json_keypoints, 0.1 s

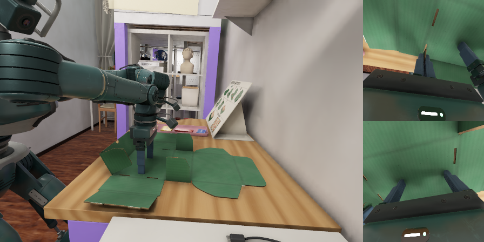R 468 -40 15, 1 0 -100, -3 -100 0, 99. L 438 109 54, -21 2 -98, -3 -100 -1, 3. Base. Camera 590 -614 285, -3 97 -23, 100 4 5
{"right": {"points": [466.8, -40.4, 134.8, 469.7, 19.4, 14.9, 466.6, -100.0, 14.7]}, "left": {"points": [462.5, 107.3, 171.2, 437.2, 97.6, 53.7, 437.9, 120.7, 53.9]}, "base": [0.0, 0.0, 0.000]}

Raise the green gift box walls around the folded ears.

{"right": {"points": [465.5, -43.4, 120.2, 465.8, 17.5, 0.7, 464.1, -102.5, -0.2]}, "left": {"points": [483.8, 106.7, 146.8, 452.4, 96.4, 30.8, 453.0, 120.6, 31.0]}, "base": [-0.2, 0.0, 0.000]}
